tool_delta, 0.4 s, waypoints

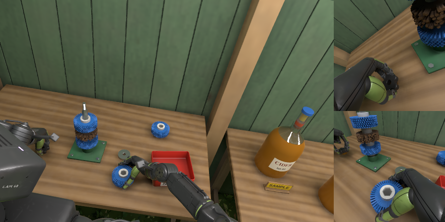R -39 880 586, -60 79 -14, -24 -1 97, 90, tips 15 -7 125, 21 99 126, 4 98 126, -13 100 122, -28 99 105. L -380 869 668, 0 100 0, 10 0 -99, 24, tips 14 -27 124, 26 -66 126, 4 -66 125, -10 -43 56, -22 -42 51. Base. Camera 1674, 10 66 75, 99 -15 0

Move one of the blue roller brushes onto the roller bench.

R511501481500500501506t499494498i500508497m500508500r500506500l500505497 L500500500500500500485t500481494i495511496m502514494r500500500l501501501 B500500500
